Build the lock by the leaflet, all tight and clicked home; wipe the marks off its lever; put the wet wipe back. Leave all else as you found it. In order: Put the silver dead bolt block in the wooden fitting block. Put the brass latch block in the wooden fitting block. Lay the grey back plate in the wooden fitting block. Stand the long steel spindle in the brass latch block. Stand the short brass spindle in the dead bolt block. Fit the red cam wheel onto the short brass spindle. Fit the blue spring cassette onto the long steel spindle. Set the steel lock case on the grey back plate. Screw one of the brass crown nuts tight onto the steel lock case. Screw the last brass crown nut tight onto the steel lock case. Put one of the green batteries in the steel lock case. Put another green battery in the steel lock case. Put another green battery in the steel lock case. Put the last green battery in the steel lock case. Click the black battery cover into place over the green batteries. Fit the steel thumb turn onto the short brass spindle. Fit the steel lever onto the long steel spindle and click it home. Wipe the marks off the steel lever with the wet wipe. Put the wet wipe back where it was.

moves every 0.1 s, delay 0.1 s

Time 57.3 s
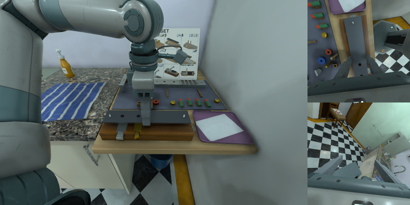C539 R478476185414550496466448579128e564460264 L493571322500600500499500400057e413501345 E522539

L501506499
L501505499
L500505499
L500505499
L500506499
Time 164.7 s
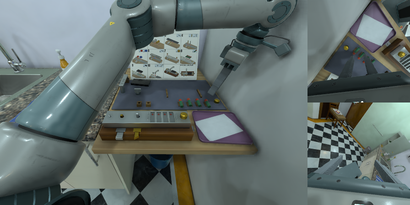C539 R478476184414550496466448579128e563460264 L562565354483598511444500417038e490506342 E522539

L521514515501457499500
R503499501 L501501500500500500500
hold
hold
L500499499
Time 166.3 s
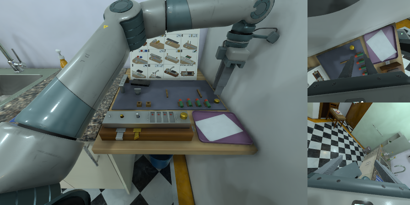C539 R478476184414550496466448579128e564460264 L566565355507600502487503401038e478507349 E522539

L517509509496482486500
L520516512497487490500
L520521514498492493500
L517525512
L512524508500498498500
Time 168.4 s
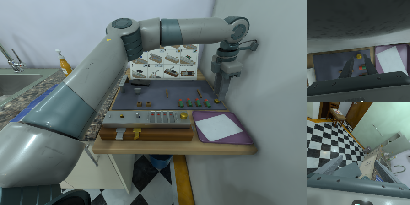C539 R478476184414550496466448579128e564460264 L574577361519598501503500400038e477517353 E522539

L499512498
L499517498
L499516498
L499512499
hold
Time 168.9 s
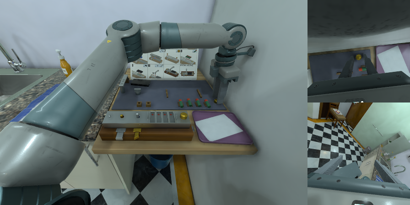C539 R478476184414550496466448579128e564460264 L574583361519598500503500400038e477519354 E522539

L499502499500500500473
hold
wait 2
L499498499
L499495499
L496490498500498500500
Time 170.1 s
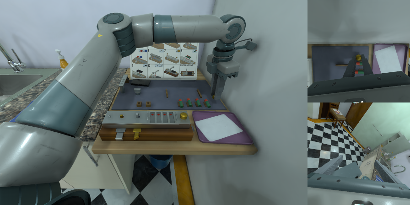C539 R478476184414550496466448579128e563460264 L565572358519598505522500403022e465507352 E522539

L427476475499457501500
L425488475499456501500e441467485
L424495474499456501500e443470483
L424498474499456501500e444473480
L424499473499455501500e446476479
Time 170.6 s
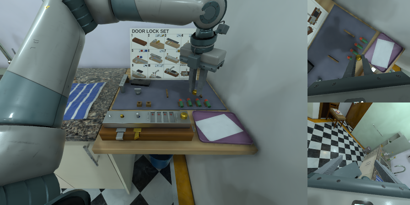C539 R478476185414550496466448579128e564460264 L535564348513598515575500434022e440493346 E522539

L424499473499455501500e448479477
L424500473499455501500e448481475
L424500473499455501500e448484473
L424500472499455501500e448487472
L424499472500455501500e447490470
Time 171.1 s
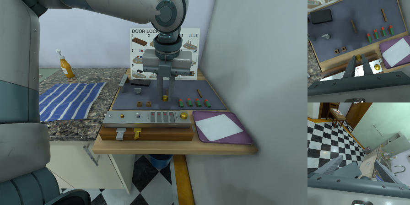C539 R478476185414550496466448579128e564460264 L504564338502598519600499492022e417485335 E522539

L424499472500455501500e446494469
L425499472500456501500e445499468
L428499472499457501500e445509474
L438499475499463501500e451518483
L450499480499470501500e461519488
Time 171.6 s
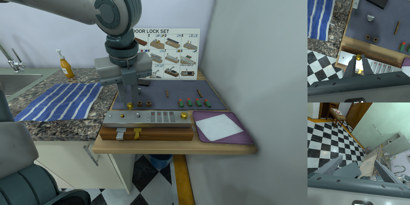C539 R478476185414550496466448579128e564460264 L473564327491598517585499552022e394486323 E522539

L468500487500481501500
L483500492500490501500
L494501496500496501500
L499501498
hold
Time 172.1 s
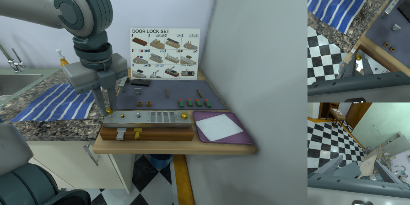C539 R478476185414550496466448579128e564460264 L462564323487598514571500570022e387489321 E522539

hold
hold
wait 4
L501499498
L502499498
hold
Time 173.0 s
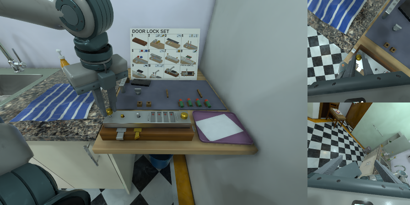C539 R478476185414551496466448579128e564460264 L462565322486598514571500570022e388489321 E522539

hold
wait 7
L500500499
L500502499
L500503499
L500504499
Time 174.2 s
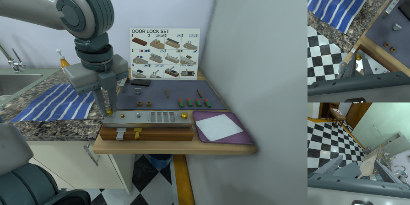C539 R478476185414550496466448579128e564460264 L462565322486598514571500570022e388489322 E522539

L500504499
L500504499
L501504498
L501504498
L501504498
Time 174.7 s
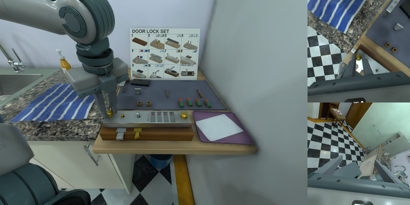C539 R478476185414551496466448579128e564460264 L462568322486598514571500570022e388490323 E522539

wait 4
L500500498
hold
L500499499500500500511
hold
hold
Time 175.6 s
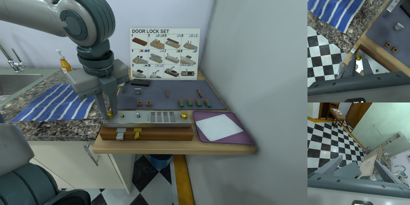C539 R478476185414550496466448579128e564460264 L462568323486598514571500570033e388490323 E522539

hold
hold
L501499498498500498500
L501499498496500496500
L500500499492500492500
L500500499490500490500
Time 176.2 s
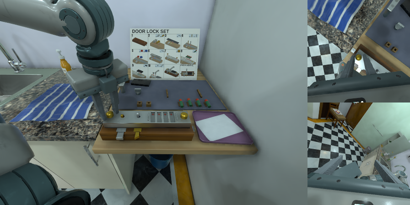C539 R478476185414550496466448579128e564460264 L462568322489599511571500570033e385494323 E522539

L500500499490500490500
L500499499493500493500
hold
hold
hold
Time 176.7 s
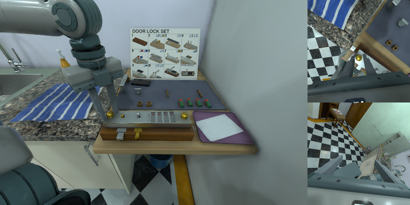C539 R478476185414550496466448579128e564460264 L462568323500600500571500570033e378502323 E522539

L501499499500500500478
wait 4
L500500499
hold
hold
L500500499500507500500
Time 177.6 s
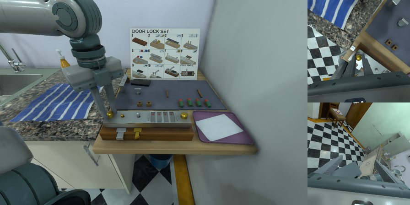C539 R478476185414550496466448579128e564460264 L462568323500600500571500570022e378502323 E522539

L500500499500516500500
L500500499500535500500e500507505
L500500499500553500500
L500500499500565500500
L500500499500570500500e501514511
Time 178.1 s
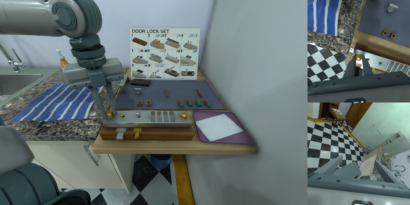C539 R478476185414551496466448579128e564460264 L462568323500600500599500516022e378505325 E522539

L501500499500572500500
L501500499500572500500
L501500499500572500500e501514511
L501500499500572499500
L501500499500572499500e501513508
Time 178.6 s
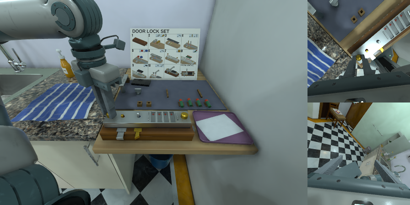C539 R478476185414551496466448579128e564460264 L462568323500600500571500430022e379510330 E522539

L501500499500572500500
L501500498500572500500
L502500498500572500500e503512509
L502500498500572500500
L502500498500572500500
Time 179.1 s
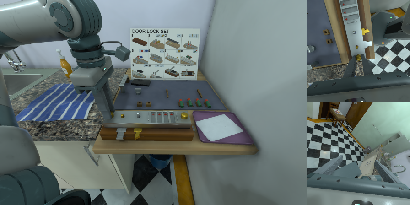C539 R478476185414551496466448579128e565460264 L462568323500600500466500406022e380515333 E522539

L502500498500572500500e503513509
L502500498499572500500
L501500497499572500500
L501500497500572500500e505512508
L501500497500572500500
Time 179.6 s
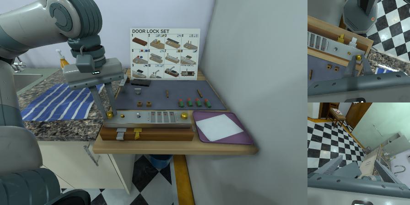C539 R478476185414550496466448579128e564460264 L462568323500600500402500482022e381521337 E522539

L501500497500572500500
L501500497500572500500e506514509
L501500497500572501500
L501500497500572501500e506512509
L500500497500569501500
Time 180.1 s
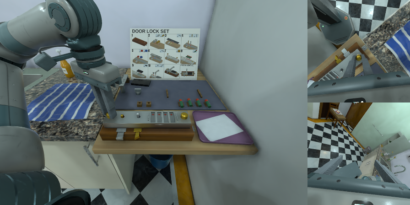C539 R478476185414550496466448579128e564460264 L462568323500600501435500576022e384526341 E522539

L500500497499555500500
L500500497499539500500
L500500498500521501500
L500500498500510501500
hold
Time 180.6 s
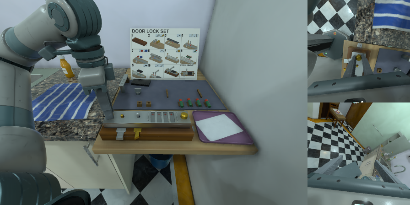C539 R478476185414550496466448579128e564460264 L462568323500600500474500596022e385529343 E522539

hold
hold
L500500498500486500511
L500500498500471500500e496493495
L500499498500453500500
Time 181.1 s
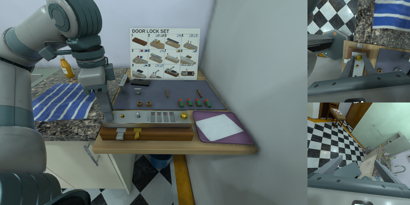C539 R478476185414551496466448579128e564460264 L462569323500600500457500590033e385529342 E522539

L501498498500440500500
L501498498500432500500e494486491
L501499499500429500500
L500499499500428500500
L500499499500428500500e494487490
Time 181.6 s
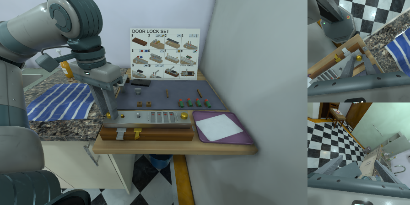C539 R478476185414550496466448579128e564460264 L462569323500600500401500514033e383524339 E522539

L500499499500428500500
L501499499500428500500
L501499498500428500500e495488491
L501499498500428500500
L500499498501428500500
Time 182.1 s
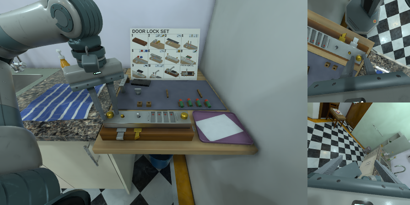C539 R478476185414550496466448579128e564460264 L462569322500600500438500422033e380518335 E522539

L500499499501428500500e496488491
L500499499500428500500
L501499499500428500500
L501499499500428500500e497487490
L501499499500428500500
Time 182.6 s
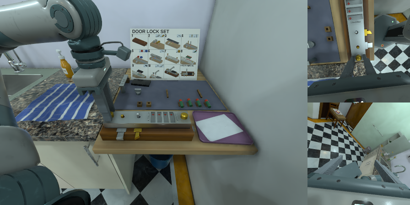C539 R478476185414550496466448579128e564460264 L462569323500600500526500404033e379514332 E522539

L501498499500428500500
L500498498500428500500e497487490
L500499498500428500500
L500499498500428500500
L501499499500428500500e498487489
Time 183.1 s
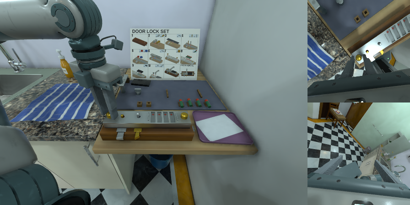C539 R478476185414550496466448579128e564460264 L462569322500600500599500484033e378508328 E522539

L501499499500428500500
L501499499500427500500
L501499499500429500500e499485488
L500499499501437500500
L500499499501450500500
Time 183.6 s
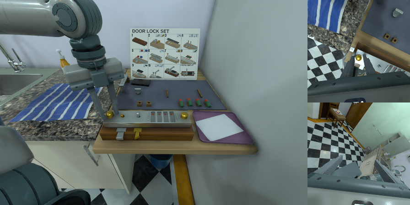C539 R478476185414550496466448579128e564460264 L462568323500600500567500574033e378502323 E522539

L500499498501468500500
L501499499500485500478
L501499499500504500500
L500499498500519500500
L500499498500539500500
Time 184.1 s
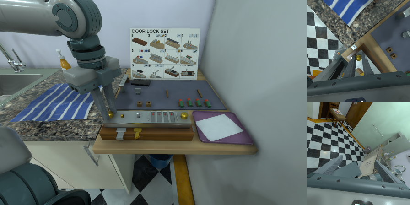C539 R478476185414550496466448579128e564460264 L462568323500600500557500582022e378501322 E522539

L500499498500556500500e500511509
L500499498500567500500
L500499498500571500500
L500499498500571500500e502515511
L501499498500572500500
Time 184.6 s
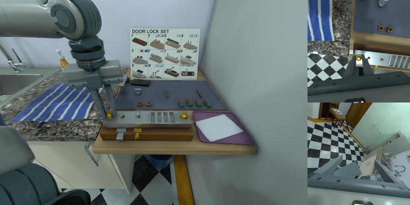C539 R478476185414550496466448579128e564460264 L462569322500600500600500495022e378506326 E522539

L501499498500572500500
L501499498500572500500e503512510
L501499498500572500500
L501499498500572500500
L501499498500572500500e503513509
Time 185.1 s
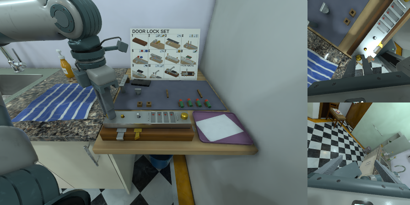C539 R478476185414550496466448579128e564460264 L462569322500600500546500411022e378512330 E522539

L501499498500572500500
L501499498500572500500
L501499498500572500500e504512509
L501499498500572500500
L501499498500573500500
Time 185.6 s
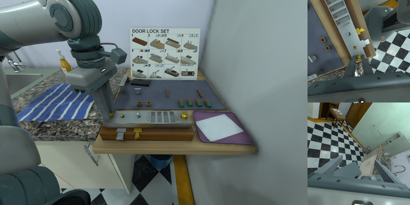C539 R478476185414550496466448579128e564460264 L462569323500600500456500410022e380517334 E522539

L501498498500573500500e504511508
L501498498500572500500
L501498497500572500500
L501498497500572500500e505512509
L501498497500572500500
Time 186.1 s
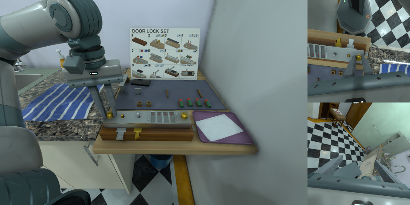C539 R478476185414550496466448579128e564460264 L462569322500600500400500504022e382522338 E522539

L501498497500572500500
L501498497500572500500e506513509
L501498497500573500500
L501498497500573500500e506512508
L500498498500570500500
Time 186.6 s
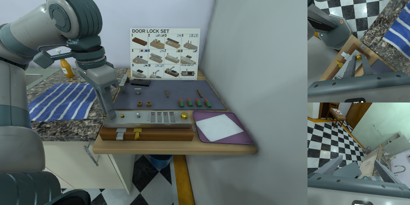C539 R478476185414551496466448579128e564460264 L462569322500600500453500588022e384527341 E522539

L500498498500558500500
L500498498500543500500
L500498498500525500500
L500498498500512500500
hold
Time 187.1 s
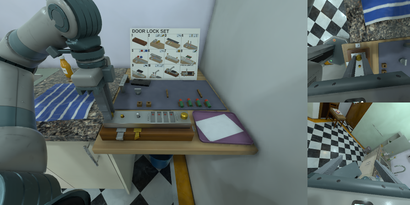C539 R478476185414550496466448579128e564460264 L462569322500600500500500600022e386531344 E522539

hold
hold
L500498498500486501511
L500498498500471501500e497490495
L501498498500452500500
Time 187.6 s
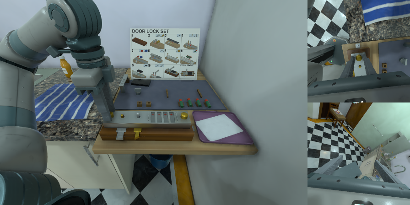C539 R478476185414551496466448579128e564460264 L462568322500600500482500598033e386530344 E522539

L501499499500440500500
L501499499500432500500
L501499499500429500500e493487491
L500499499500428500500
L500499498501428500500
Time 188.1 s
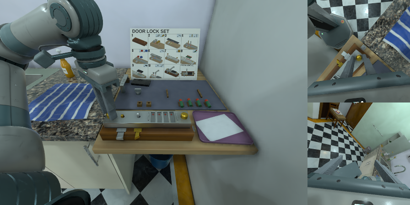C539 R478476185414550496466448579128e564460264 L462568322500600499413500549033e383525340 E522539

L500499498501428500500e494487490
L501499499500428500500
L501499499500428500500
L501499499500428500500e495487491
L501499499500428500500
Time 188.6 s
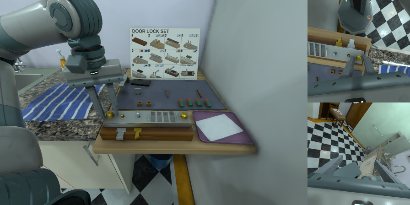C539 R478476185414550496466448579128e564460264 L462568322500600500419500441033e381520336 E522539

L500499499500428500500
L500499498500428500500e496489491
L500499498500428500500
L501499498500428500500e497486490
L501499499500428500500
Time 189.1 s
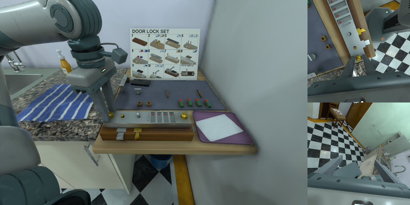C539 R478476185414550496466448579128e564460264 L462569322500600500510500401033e379515332 E522539

L501498499500428501500
L500499499500428500500e498488490
L500499499500428500500
L500499499500428500500
L501499498500428500500e498486489
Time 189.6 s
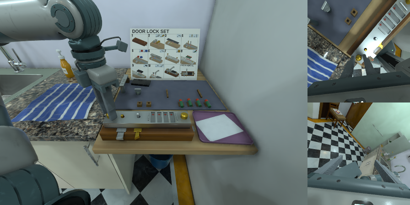C539 R478476185414550496466448579128e564460264 L462569323500600500586500450033e378510329 E522539

L501499498500428500500
L501499499500428500500
L500498499500429500500e499486489
L500499499500437500500
L500499499501449500500
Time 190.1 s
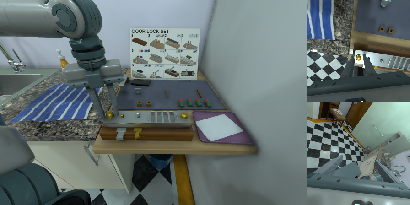C539 R478476185414550496466448579128e564460264 L462569323500600500588500547033e378504324 E522539

L501500498501468500500
L501499499500486500478
L501499499500508500500
L500499499500528500500
L500499499500547500500e500509506
